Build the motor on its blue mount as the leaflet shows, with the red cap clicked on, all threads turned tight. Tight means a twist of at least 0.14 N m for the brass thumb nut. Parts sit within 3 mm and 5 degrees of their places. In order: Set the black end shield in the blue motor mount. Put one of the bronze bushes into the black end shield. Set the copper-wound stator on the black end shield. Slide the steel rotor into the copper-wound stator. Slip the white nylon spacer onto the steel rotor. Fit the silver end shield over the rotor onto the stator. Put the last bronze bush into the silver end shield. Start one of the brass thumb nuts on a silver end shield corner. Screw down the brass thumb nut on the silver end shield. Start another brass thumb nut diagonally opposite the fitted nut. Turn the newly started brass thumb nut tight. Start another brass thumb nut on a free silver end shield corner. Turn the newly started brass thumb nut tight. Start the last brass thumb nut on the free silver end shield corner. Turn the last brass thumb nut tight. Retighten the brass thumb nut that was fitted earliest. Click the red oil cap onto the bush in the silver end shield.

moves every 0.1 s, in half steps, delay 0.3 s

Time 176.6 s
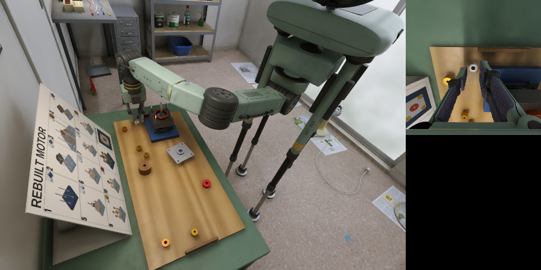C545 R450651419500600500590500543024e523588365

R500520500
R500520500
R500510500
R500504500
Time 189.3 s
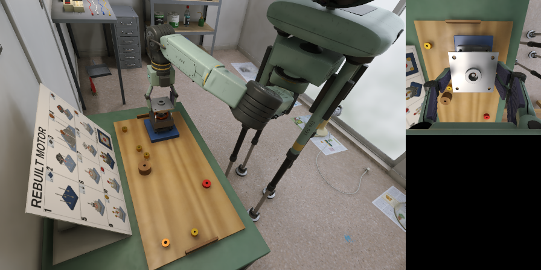C545 R477625414500600500591500543079e543573352

R501512502
R500512500
R500510500
R500510500
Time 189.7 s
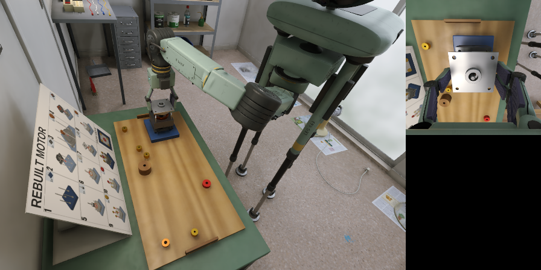C545 R477628414500600500590500543079e543574352

R500512500
R500512500
R500510500
R500510500
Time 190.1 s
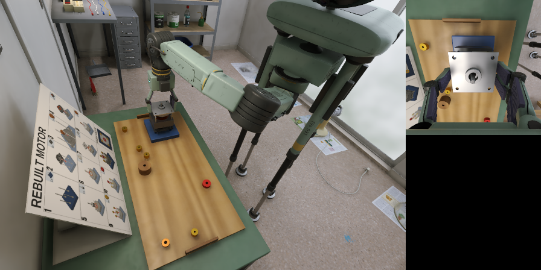C545 R477630414500600500590500543079e543575352

R500510500
R500512500
R500510500
R500510500
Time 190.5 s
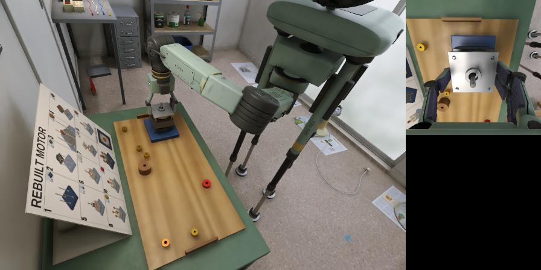C545 R477633414500600500590500543079e542576351

R500506500
hold
hold
R500500500500502500510
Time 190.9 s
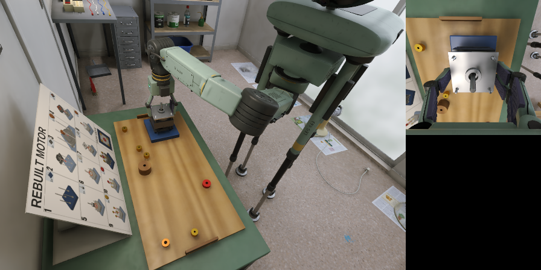C545 R477635414500600500590500543079e542577351

R500500500500502500509
R500500500500500500500
hold
hold
hold
